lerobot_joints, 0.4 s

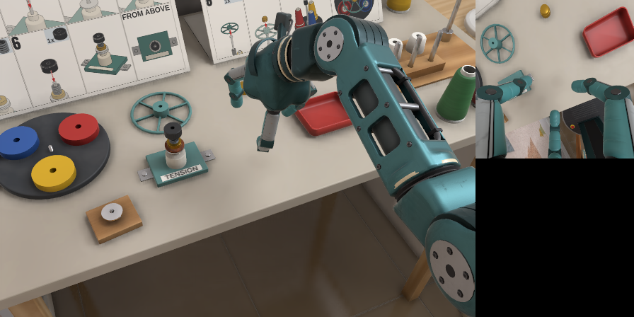R joints 2 5 100 27 -56 136, 530 25 111, 29 0 -96, -80 -55 -24, 69, tips 0 -51 153, 34 20 147, -34 20 147. Torso joints 836. Camera 25 287 648, 61 -27 -74, -38 -92 1
{"j1.pos": 2.3, "j2.pos": 5.0, "j3.pos": 99.6, "j4.pos": 27.1, "j5.pos": -56.4, "j6.pos": 135.9, "grip.pos": 47, "thumb_x.pos": 0.0, "thumb_y.pos": -50.8, "thumb_z.pos": 152.7, "index_x.pos": 33.8, "index_y.pos": 19.5, "index_z.pos": 146.6, "middle_x.pos": -34.0, "middle_y.pos": 19.6, "middle_z.pos": 146.6, "t1.pos": 835.7}

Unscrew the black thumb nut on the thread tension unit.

{"j1.pos": 2.3, "j2.pos": 5.7, "j3.pos": 98.3, "j4.pos": 27.1, "j5.pos": -56.1, "j6.pos": 135.8, "grip.pos": 29, "thumb_x.pos": 0.0, "thumb_y.pos": -33.4, "thumb_z.pos": 137.9, "index_x.pos": 25.4, "index_y.pos": 14.8, "index_z.pos": 136.2, "middle_x.pos": -24.6, "middle_y.pos": 13.9, "middle_z.pos": 136.3, "t1.pos": 835.7}
